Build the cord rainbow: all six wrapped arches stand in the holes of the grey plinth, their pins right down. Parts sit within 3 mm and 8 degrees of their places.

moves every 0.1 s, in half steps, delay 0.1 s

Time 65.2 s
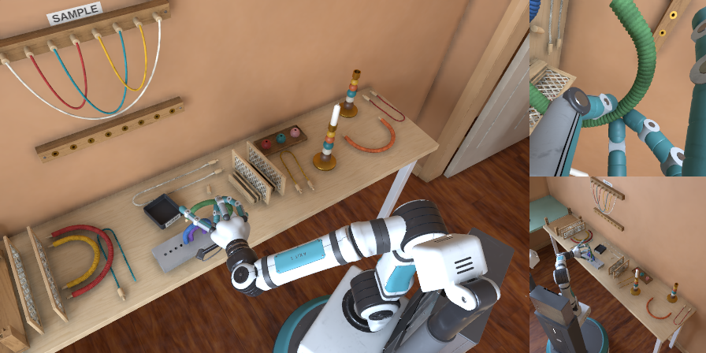C551 R475743413458506590537410523012t500486646i599468640m508511645r491511646l398467638e590689370

R476532475519478479500
R475534479521480477500
R474536485521482475500
R475538493521482475500
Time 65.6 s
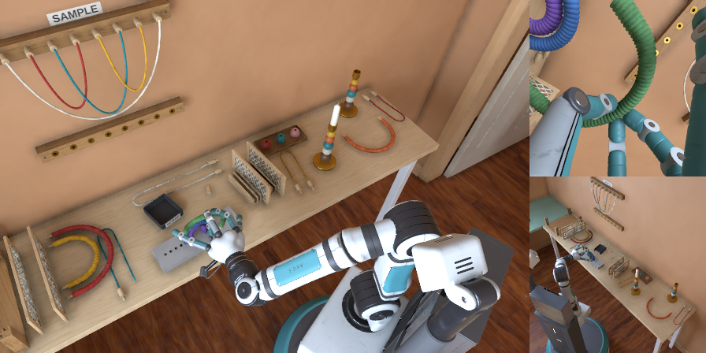C551 R469749408447501585520403514012t500486646i599468640m508511645r491511646l398467638e585690369

R476540501519484477500
R477544507517488479500m500498500r501498499
R479540511512492484500
R487528510507496491500
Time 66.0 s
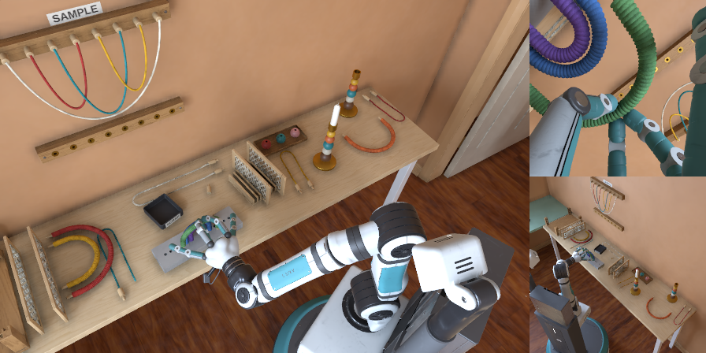C551 R463759409439499579504400502012t500486646i599468640m508511646r491511646l398467638e576690368

R497514508502498498500
hold
hold
R502498500
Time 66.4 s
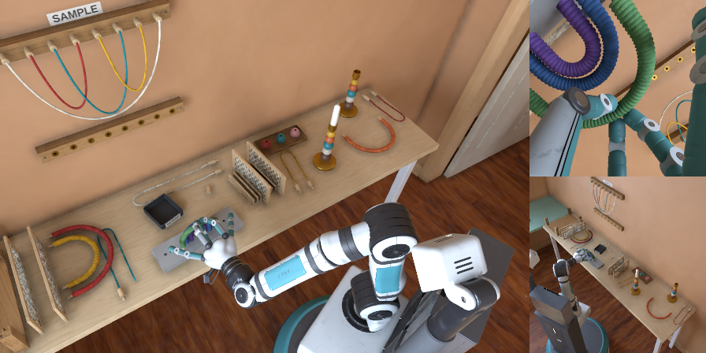C551 R463761410438499579502400501012t500486646i599468640m508511646r491511646l398467638e575691368

hold
hold
hold
R503498504
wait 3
R501502504502500500500r501499499
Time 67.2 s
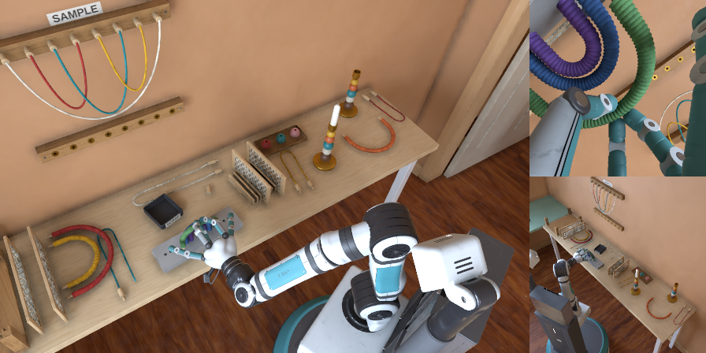C551 R463761410438499579502400501012t500486646i599468640m508511646r491511646l398467638e575691368

R497506508504498501500t500502499i501500499m499499499
R496508513505498503500i502500498r501499500l499500499
R494508513505498503500i503499498r500499500
R495508511505498503500i503499498m500499500
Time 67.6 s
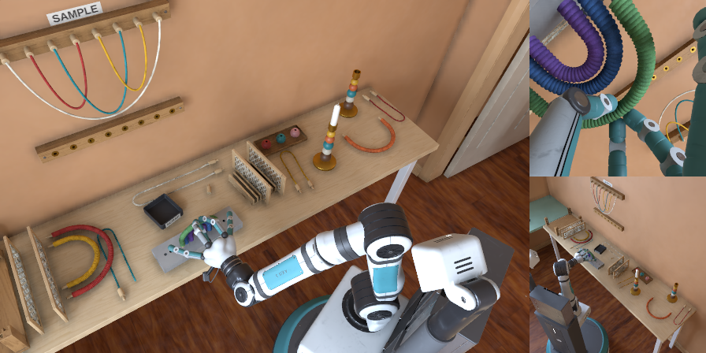C551 R461762412437496578504400498012t500486646i600467639m508511646r491511646l398467638e571691368

R497504508
R499502506502500502500i502499499
Rl499499499
hold
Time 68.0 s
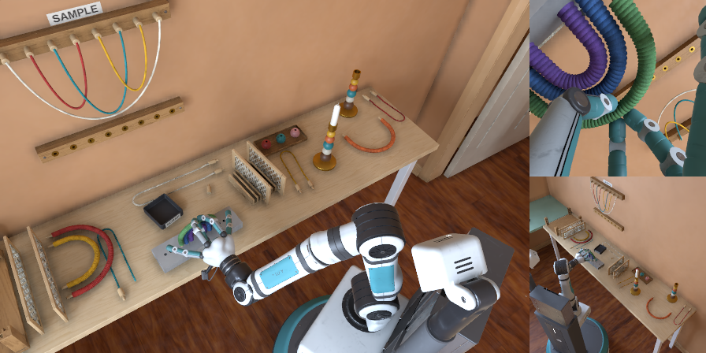C551 R461763413437494578505400496012t500486646i604466637m509511646r491511646l397466637e568692368

hold
R504498499503502504500i501500499l499500499
R504500499505502505500
R502502500t500501499
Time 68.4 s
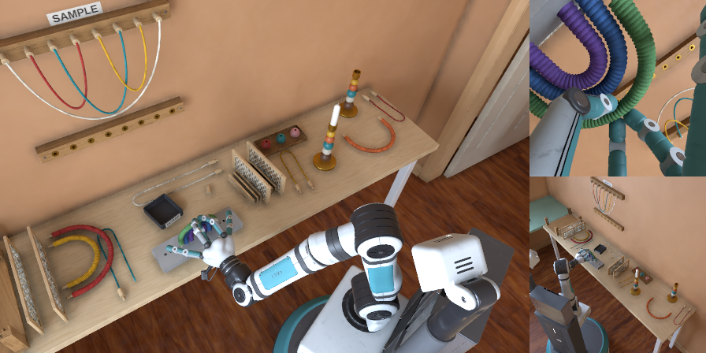C551 R461763413438491578507400494012t500486646i604466636m509511646r491511646l396466636e567692368

R502502502
R502502502500500502500
R502504502
R500506502
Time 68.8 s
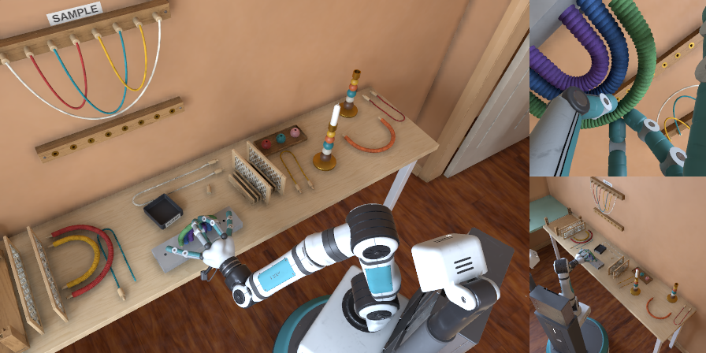C551 R461764413438490578508401494013t500486646i605466636m509512647r491512646l396466636e565693368

R500508502t500501500m499498499
Rt500501500m499498499r501498499
Rr501498499
hold
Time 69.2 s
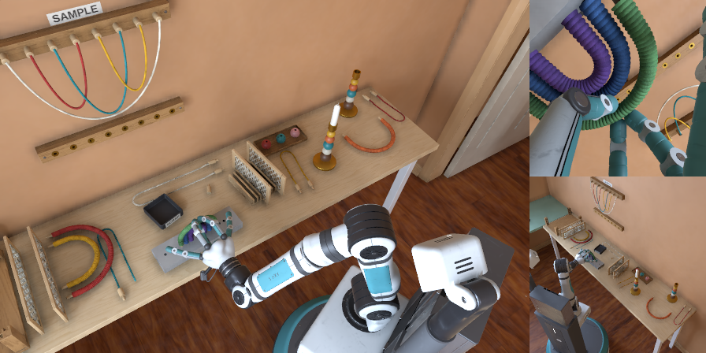C551 R461765413438490578509401494013t500487645i605466636m508513647r491513647l396466636e564693368

hold
R502494500
R502488500
Rt500501500m499498499
Rm499499499
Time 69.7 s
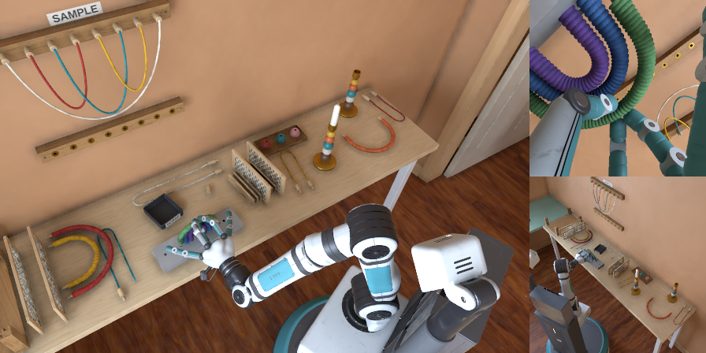C551 R461764413438490578508401494013t500486646i605466636m508512647r492512646l396466636e565693368

hold
Rt500502499
hold
R504496499498500498500
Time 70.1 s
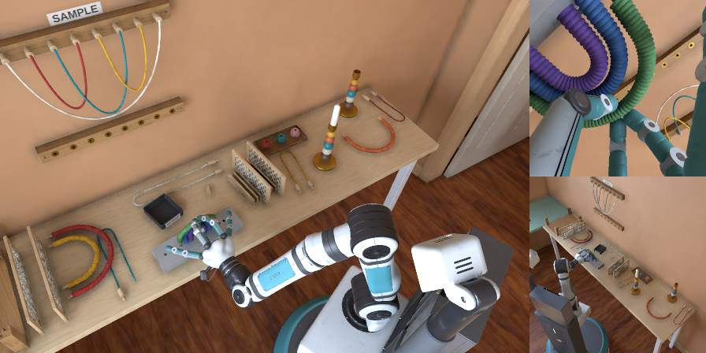C551 R461764413438490578508401494012t500486646i605466636m508512646r491512646l396466636e565693368

R504494499494502497500
R502494502494502497500
R502496502494500497500
hold
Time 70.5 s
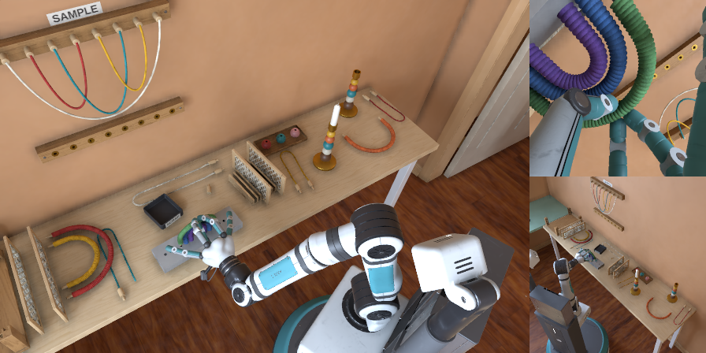C551 R461763413438495579506400498012t500486646i605466636m508512646r491512646l396466636e569692368

hold
hold
R500500500500502498500
R500502500
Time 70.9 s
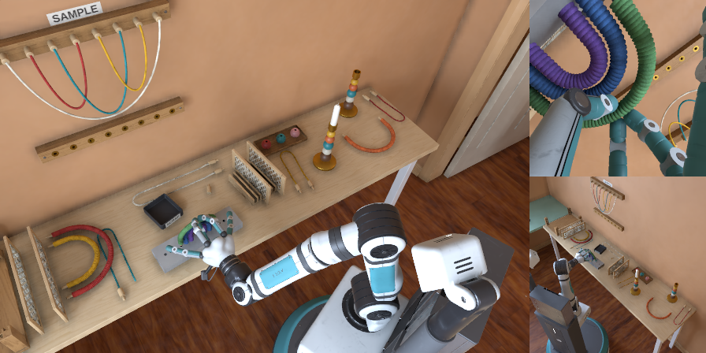C551 R461763413439496579505400499012t500486646i605466636m508512646r491512646l396466636e569692368

R500504500
R502506502t500502499m500499500
R502506502
R502506500
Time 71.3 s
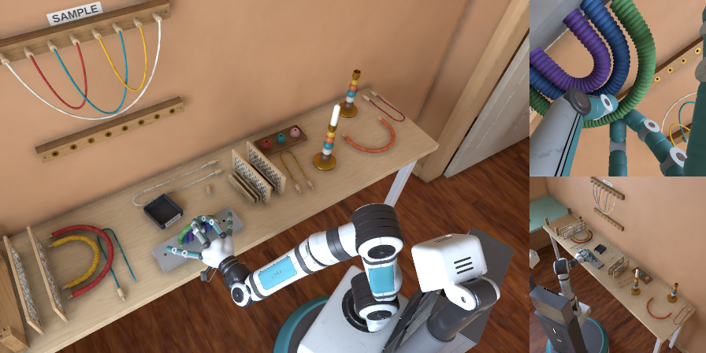C551 R461765413439496579504400499013t500486646i605466636m508512647r491512646l396466636e568692368

R502504500
hold
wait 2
Rt500501500r500499500
R500496502t500501500m500499500r500499500
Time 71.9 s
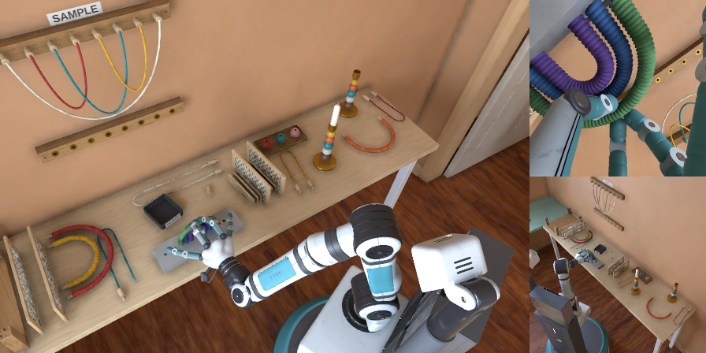C551 R461766413439496579504400499013t500486646i605466636m508512647r491512646l396466636e567692368

R502494500t500499500m500501500r500501500
R502492500m501501500r499501500
Rt500498500m501502500
Rr499502500
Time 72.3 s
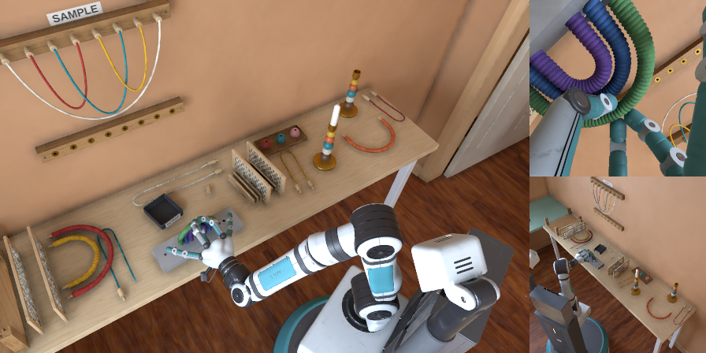C551 R461765413439496579504400499015t500485646i605466636m509513647r491513647l396466636e568692368

Rt500495500m503504500r497504500
Rt500494500i504499497l496499497
Rt500494500i506498495l494498495
Rt500498500i506498495l494498495
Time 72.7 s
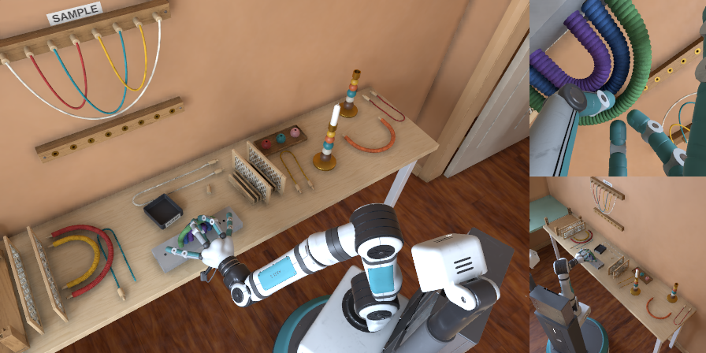C551 R461765413439496579505400499024t500479647i607465634m511516647r489516647l394466635e568692368

Ri504499496l495498496
Rt500501500
R504498499i502499498l498499498
R507496495
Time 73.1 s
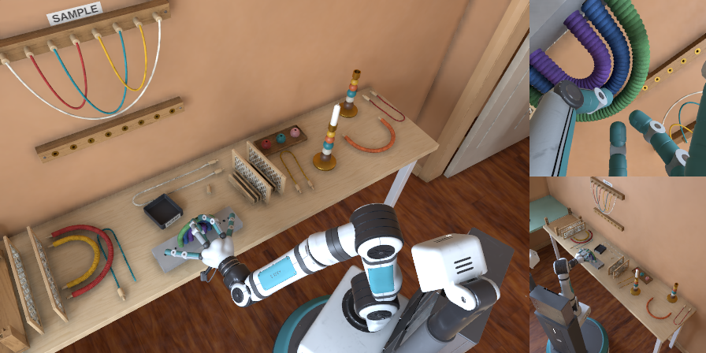C551 R461765413439496579505400499026t500478647i611464630m512517647r488517647l388463630e568692368

R512494486
R521488475
R528476468
R524450472
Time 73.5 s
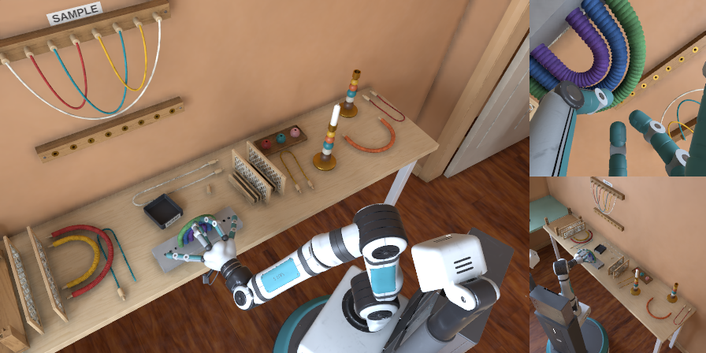C551 R464763409439496579504400499026t500479647i613463629m512517647r488517647l388463629e573691368

R516428482
R511428488
R509438491
R505458495
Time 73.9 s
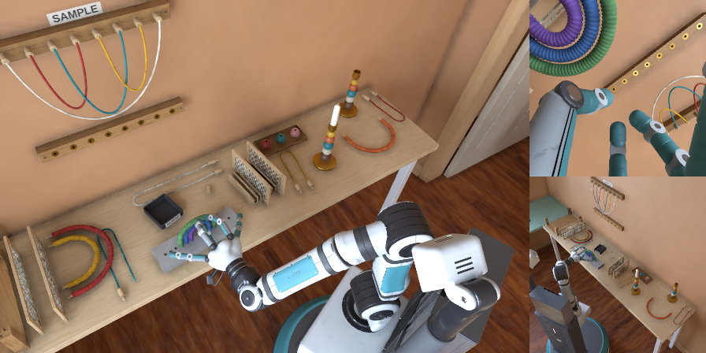C551 R467748405439496579504400499026t500479647i613463629m512517647r488517647l388463629e586689369

R504476497
R502488500500500500500
hold
hold
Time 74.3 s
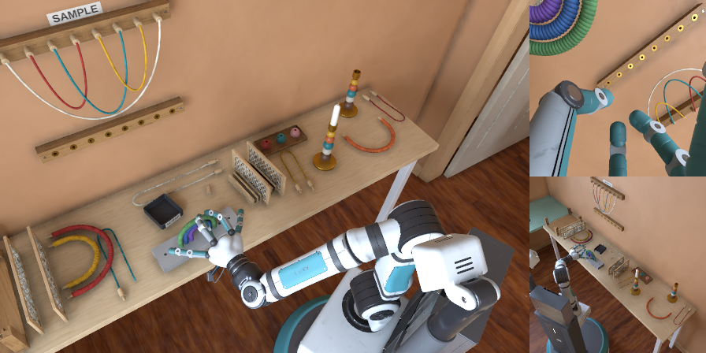C551 R468745404439497579504400499026t500479647i613463629m512517647r488517647l388463629e589689370

hold
hold
B501501500
B506507500
B514517499
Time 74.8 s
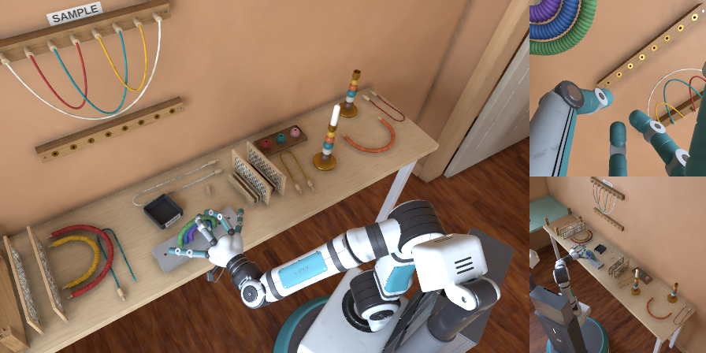C551 R467744404439496579505400499026t500479647i613463629m512517647r488517647l388463629e587689369

B524528499
B532537499
B536543499
B538545499
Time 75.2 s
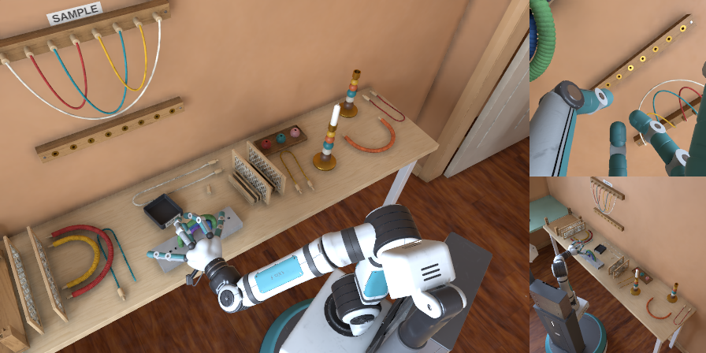C551 R447745399439496579504400499026t500479647i613463629m512517647r488517647l388463629e568689364

B537543499
B534539499
B528532499
B520523499
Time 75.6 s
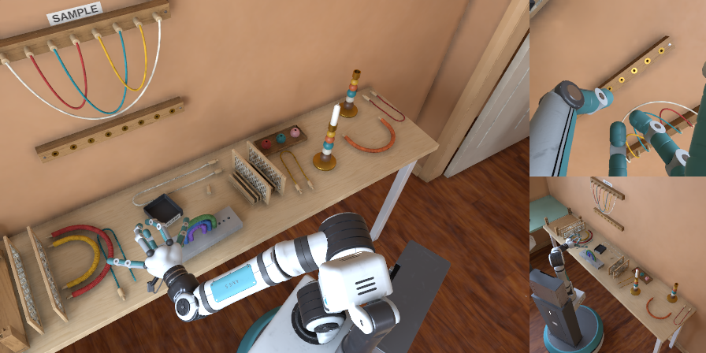C551 R425745394440497580504400499026t500479647i613463629m512517647r488517647l388463629e546689359

B510513499
R506496501500500500500
hold
hold
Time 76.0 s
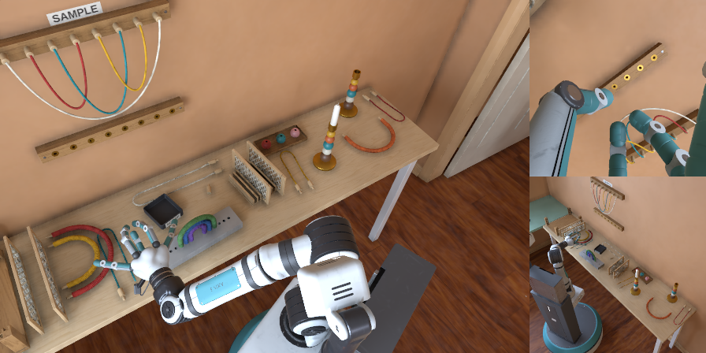C551 R422744394440497580504400499026t500479647i613463629m512517647r488517647l388463629e543689358

hold
hold
hold
hold
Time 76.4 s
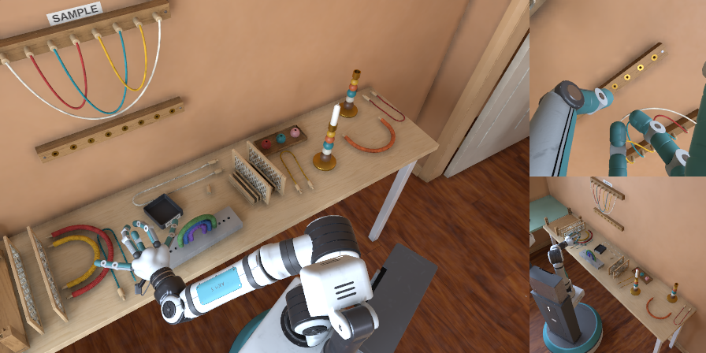C551 R421745393440497580504400499026t500479647i613463629m512517647r488517647l388463629e542689358

hold
R496502503494504501500m500499500r500499500
R491504505486508502500t500502499i497501503m499498499r501498499l502501502
R485508506480512505500t500501500i500500501m499499500r501499500l499500500
R481510507475516506500t500502499m499498499r501499499l500500501
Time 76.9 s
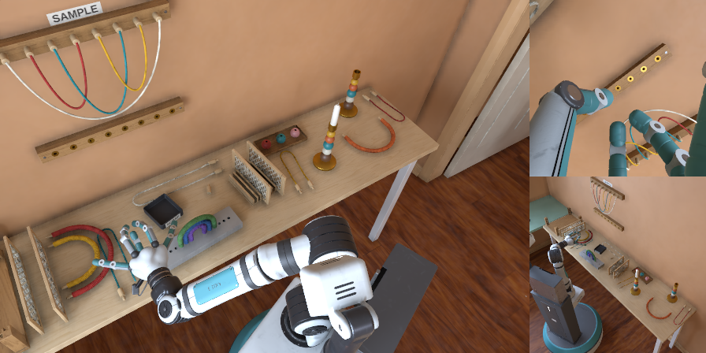C551 R420746394443502582505400505024t500479646i612463630m511516646r488516646l388463630e539690357

R477514507471518506500i499501501r501499499l503501503
R475514508471518506500t500500501i500500499m500500501r500499500l501500500
R477514509470520504500t500501500i501500499m499499500r500499500
R477514509468520504500i501500499l499500499
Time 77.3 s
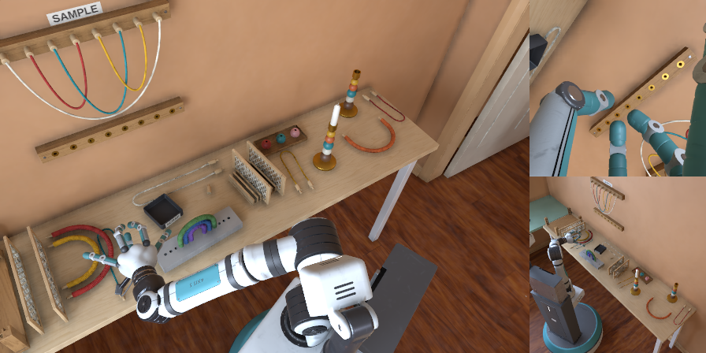C551 R415749395454518587511404525022t500480646i610464632m511515647r489515646l391464633e531690356

R475514510469518506500t500501500i502499498m500501500r500500501l498500498
R475514510469518508500i504499496m501501500r500501501
R477514509469520506500i504499496l495498495
R477514509471520506500
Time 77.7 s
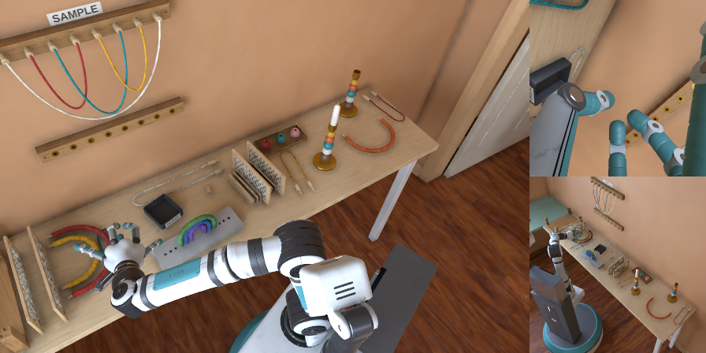C551 R409754397468540586522415547022t500481646i610465632m511515646r489515647l393465634e523692355

R477514509471518506500
R477514509469518506500
R477514509469520508500l498499498
R477514509471520508500
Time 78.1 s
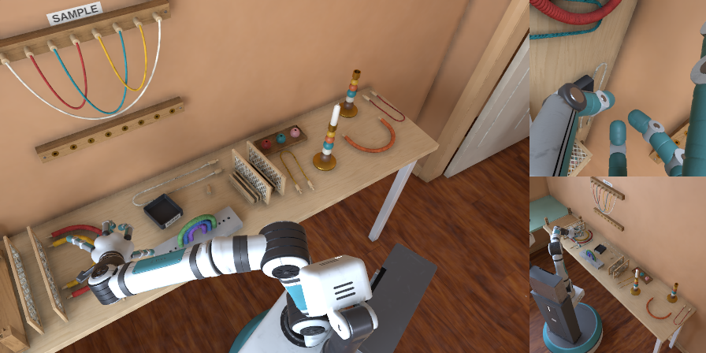C551 R403758399478558579534429562022t500481646i610465632m511516646r489515647l391464633e515694356

R477514509471518506500
R477514511469518506500
R477514511469518508500l496499496
R477514511469518508500
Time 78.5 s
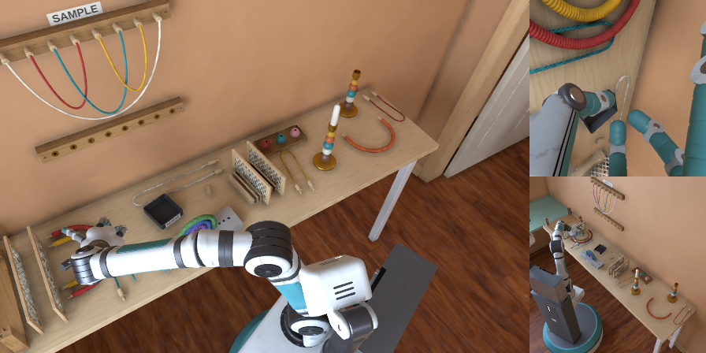C551 R398762401485572568545444570022t500481646i610465632m511516646r489515647l392464633e507697358

R477514509469518506500l497500498
R477516509469518506500
R477516511469518508500l496499496
R478514513469518508500
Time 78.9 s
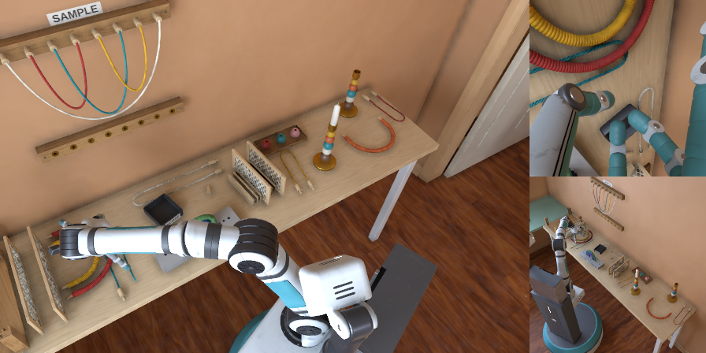C551 R392767402490587548559466573022t500481646i610465632m511516646r489515647l389464631e500700362

R479514511469518506500
R479516511471520506500
R479516511471520506500
R477518511469518508500
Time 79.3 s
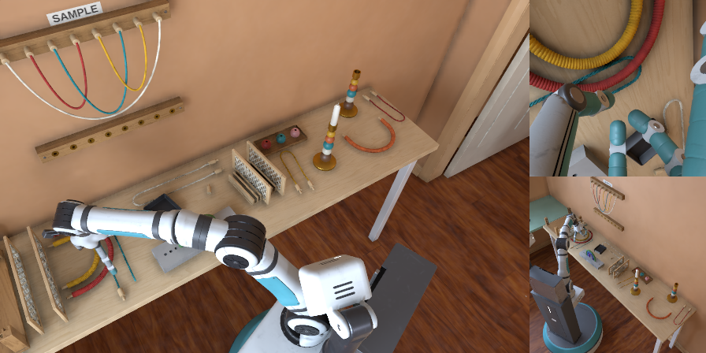C551 R388770404491595531569483570022t500481646i610465632m511516646r489515647l388464629e492705367

R479518511469518508500
R479520511469518506500
R479526511469518506500
R481530511473516508500
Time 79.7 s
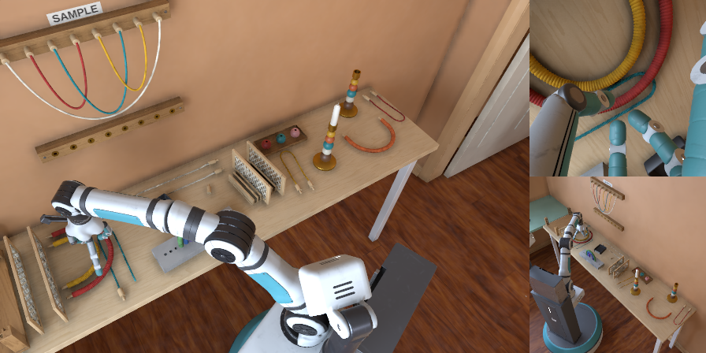C551 R382775405490599509579503561022t500481646i610465632m511516646r489515647l387464629e486711374

R489526508482510504500
R499518504492504503500
R502510500
hold
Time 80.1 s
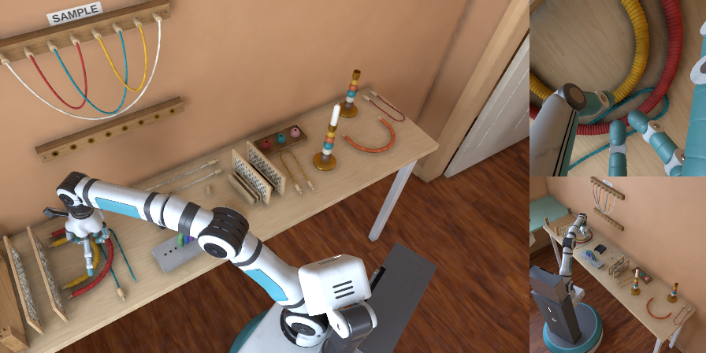C551 R380781406487599499583512555022t500481646i610465632m511516646r489515647l387464629e485713376

hold
hold
R502512500497498492500
R504526497496498486500
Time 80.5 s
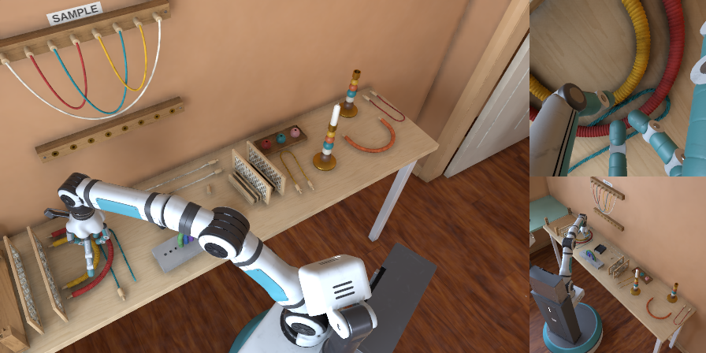C551 R380782406489599498583510556022t500481646i610465632m511516646r489515647l387464629e484714376

R504536497496500488500
R504530497
R502524500
R502520500
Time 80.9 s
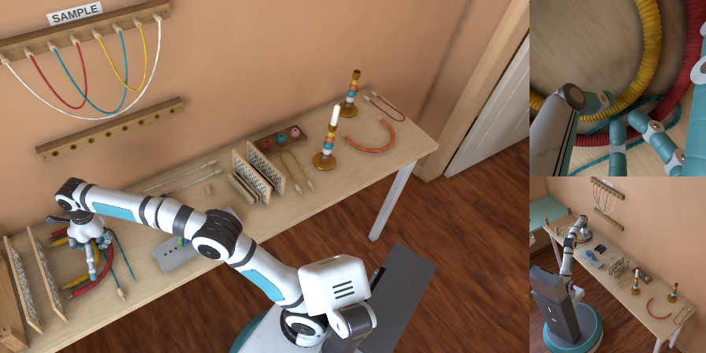C551 R380789406494600496583507555022t500481646i610465632m511516646r489515647l387464629e481717377

R502516500
R502510500
hold
R502504500
Rt500501500m499499500r501499500
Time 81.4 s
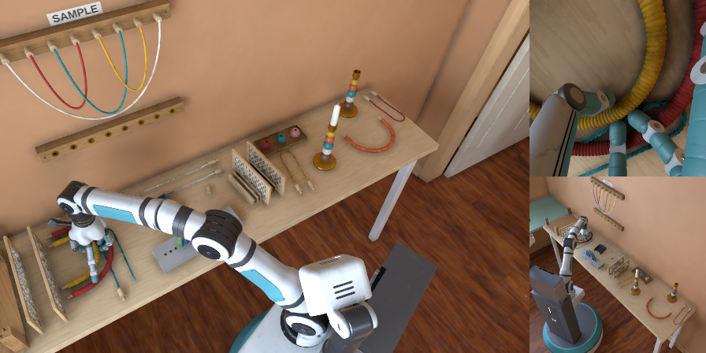C551 R380791405494600497583507555021t500481646i610465632m511515646r489515646l387464629e480717377

Rt500505500m497497500r503496500
hold
Rt500505500m498497500
Rt500499500m498497500r499501500
Rt500502499m500499500r500499500
Rt500505497i502499498m498498498r502497498l503501503
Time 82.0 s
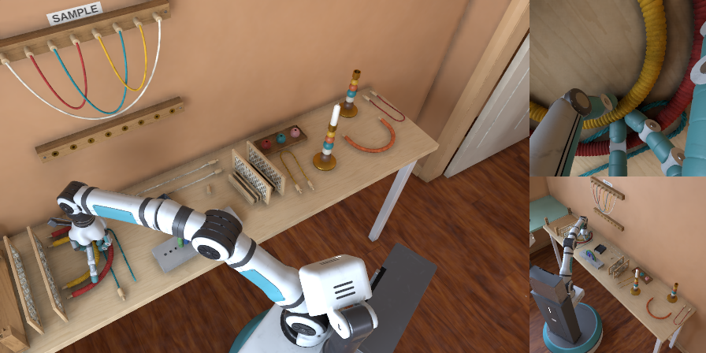C551 R380791406494600497583507555014t500484647i610465632m508512646r491512646l387464629e480718377

Rt500506497i499500501l505501505
Ri497501502m499498499l506502505
Ri497501503l506502505
Ri497501502l505502504
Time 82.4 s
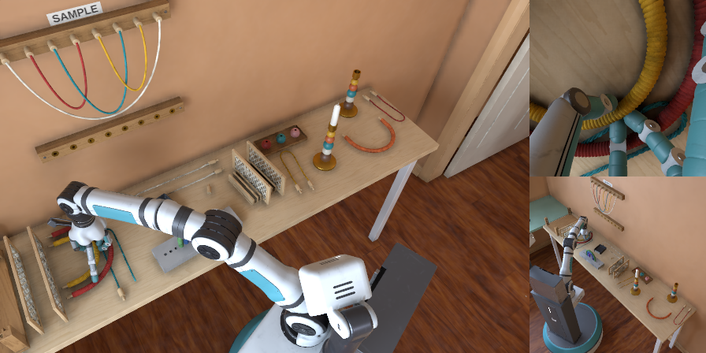C551 R380792405494600497583507555013t500486646i606466635m508512646r492512646l394466635e480718377

R504494501i495501504l506502504
R504482501
R502464500500500502500t500504498r501497499l505502504
R502452500501500504500i500500499l504501503
R504448499503500510500
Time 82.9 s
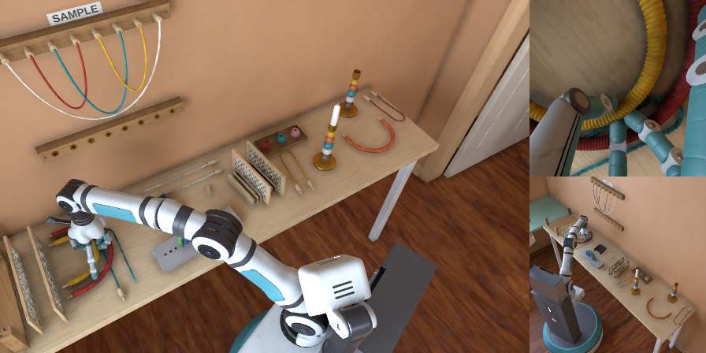C551 R380787405494600497583507555013t500486646i602467638m509512646r492512646l399467639e481716377

R504452501504500512500i501500499l501500501
R504470499503500508500i496502503l501500500
hold
Rl499500499
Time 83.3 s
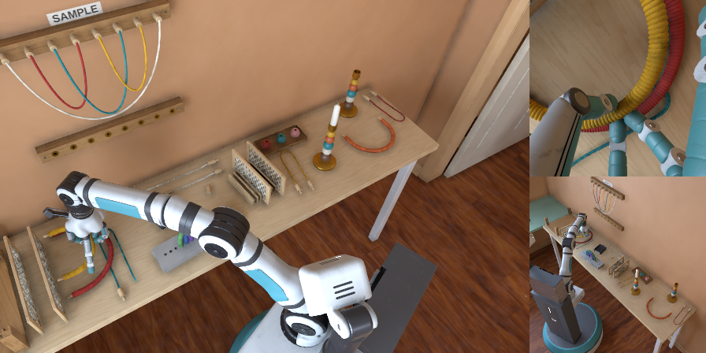C551 R380779405488599499582511556013t500486646i601467639m509512646r492512646l402468641e485712376

Rl501500500
hold
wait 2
R504496499
hold
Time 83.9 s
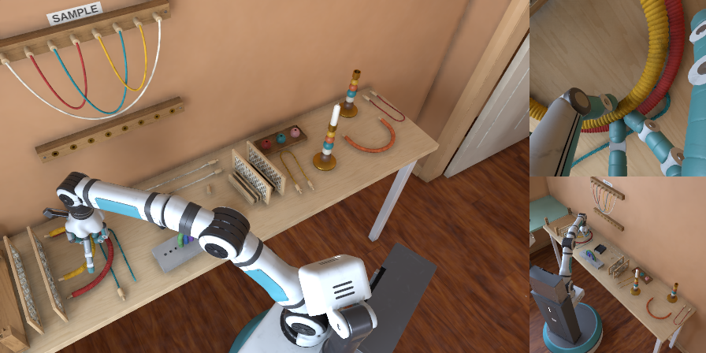C551 R380779405488599499582511556013t500486646i598468641m509512646r492512646l403468641e485712376

hold
R502498502
hold
R509492505
R518480510500500502500
